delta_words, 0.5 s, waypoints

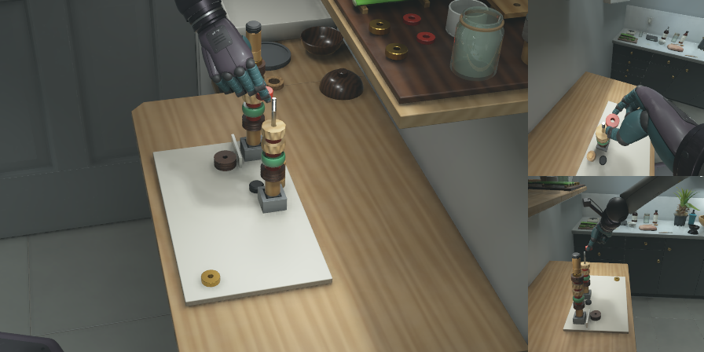R 4 791 1236, 48 87 11, 21 0 -98, 15, tips 15 24 124, 15 63 125, 7 45 64, -10 43 57, -21 41 52. Base. Camera 1061, 0 62 79, 100 -1 0

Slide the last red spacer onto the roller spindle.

R right 17 down 7 away 9 tipaway 0 close 15t500508499i501493498m500500500r500500500l500500500
